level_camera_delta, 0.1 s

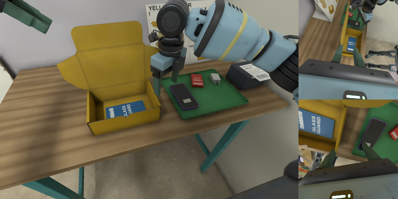R 58 316 375, 0 100 0, 69 0 73, 83. L -251 118 364, 67 71 20, 29 -1 -96, 32. Base. Head -17 46. Camera 1255, 0 72 70, 100 0 0

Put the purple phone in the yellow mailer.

R518501508500518500500 L500500500 B500500500 E500500
